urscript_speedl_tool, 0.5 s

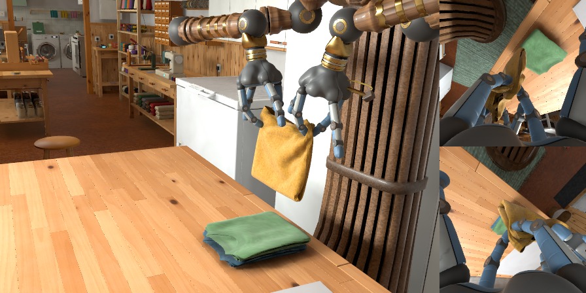R 138 294 1254, 15 97 -18, 29 -22 -93, 195, tips 0 -142 158, 12 -1 176, 0 120 173, -12 1 175. L 246 283 1131, -19 96 21, 26 25 -93, 195, tips 0 151 152, 13 -1 178, 0 -121 173, -10 1 176. Base. Camera 1440, 1 28 96, 100 -3 0

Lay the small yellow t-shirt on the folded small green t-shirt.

speedl(in_tool([0.000, 0.000, 0.000, 0.00, 0.00, 0.00]), a=5) # right
rq_move(0) # right
set_thumb([0.000, 0.000, 0.000]) # right
set_index([0.000, 0.000, 0.000]) # right
set_middle([0.000, 0.000, 0.000]) # right
set_ring([0.000, 0.000, 0.000]) # right
speedl(in_tool([0.000, 0.000, 0.000, 0.00, 0.00, 0.00]), a=5) # left
rq_move(0) # left
set_thumb([0.000, 0.000, 0.000]) # left
set_index([0.000, 0.000, 0.000]) # left
set_middle([0.000, 0.000, 0.000]) # left
set_ring([0.000, 0.000, 0.000]) # left
set_base([0.002, 0.024, 0.000])
